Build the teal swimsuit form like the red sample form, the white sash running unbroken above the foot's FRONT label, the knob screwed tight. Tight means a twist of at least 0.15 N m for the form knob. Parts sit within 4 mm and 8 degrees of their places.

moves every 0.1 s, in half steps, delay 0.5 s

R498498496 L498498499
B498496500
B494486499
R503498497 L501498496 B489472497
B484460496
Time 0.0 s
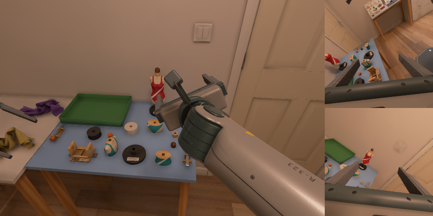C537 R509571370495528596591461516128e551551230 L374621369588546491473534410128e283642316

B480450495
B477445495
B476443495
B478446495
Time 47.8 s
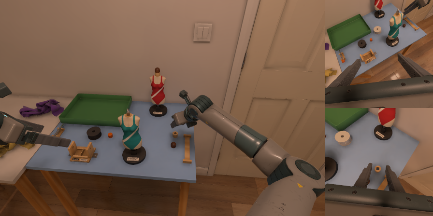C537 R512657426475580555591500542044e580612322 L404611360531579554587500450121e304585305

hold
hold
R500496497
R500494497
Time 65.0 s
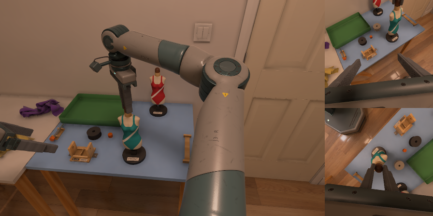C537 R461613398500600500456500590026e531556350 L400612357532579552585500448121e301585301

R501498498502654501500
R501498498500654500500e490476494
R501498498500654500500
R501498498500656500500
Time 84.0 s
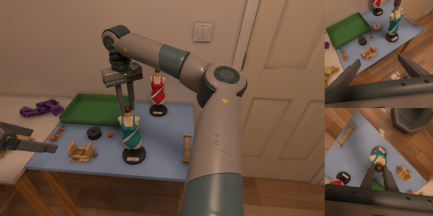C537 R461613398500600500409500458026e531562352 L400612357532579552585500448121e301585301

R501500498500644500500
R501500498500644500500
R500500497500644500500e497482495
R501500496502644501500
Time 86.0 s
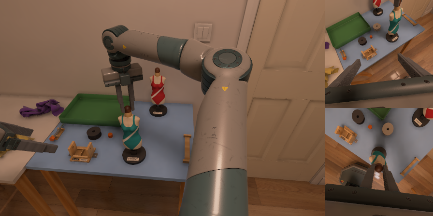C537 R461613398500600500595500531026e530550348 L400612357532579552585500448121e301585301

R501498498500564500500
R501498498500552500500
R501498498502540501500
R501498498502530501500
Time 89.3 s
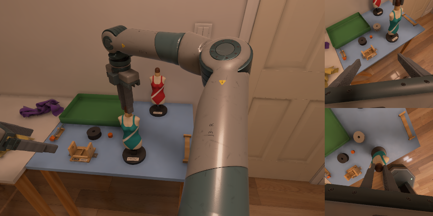C537 R461613398500600500571500430026e529544346 L400612357532579552585500448121e301585301

hold
hold
hold
R500476497
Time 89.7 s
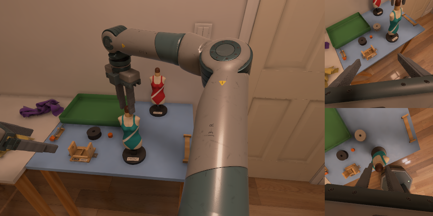C537 R461613398500600500577500436043e530545347 L400612357532579552585500448121e301585301

R500452497
R502416494
R512396484
R536412446503500497500
R564444405505500494500e579456449
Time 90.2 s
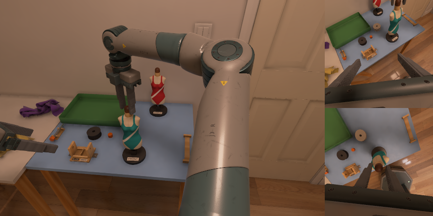C537 R461613398500600500577501436043e530545347 L400612357532579552585500448121e301585301

R587480372507500492500e613466437
R598504360508500494500
R592514363508500494500
R582520378505500494500
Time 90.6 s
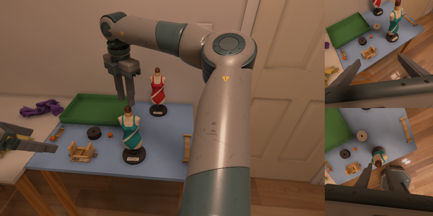C537 R462600396500600501577501436043e530539344 L400612357532579552585500448121e301585301

R564518402502500494500
R547514427501500496500
R529510454
hold
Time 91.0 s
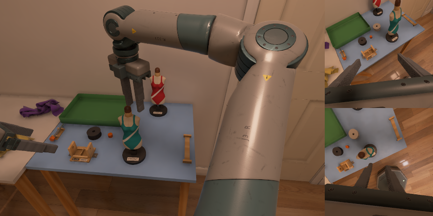C537 R476598377503600506577501436043e549534333 L400612357532579552585500448121e301585301

hold
hold
hold
hold
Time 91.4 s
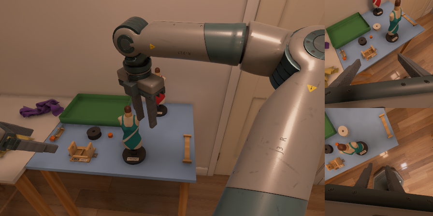C537 R484600364506600508577501437043e559535327 L400612357532579552585500448121e301585301

hold
hold
hold
hold
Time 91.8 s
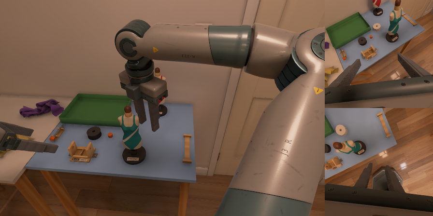C537 R485601363506600508577500436043e560535326 L400612357532579552585500448121e301585301

hold
hold
hold
hold
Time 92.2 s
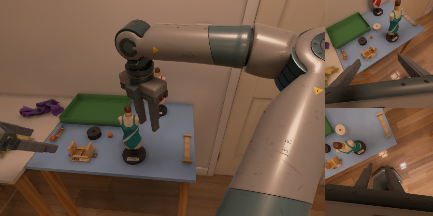C537 R485601363506600508577500436043e560535326 L400612357532579552585500448121e301585301

hold
hold
hold
hold
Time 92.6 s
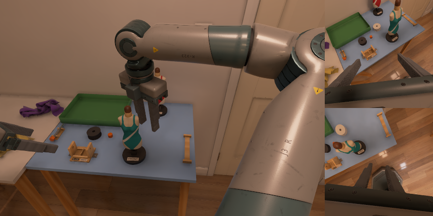C537 R485601363506600508577500436043e560535326 L400612357532579552585500448121e301585301

done
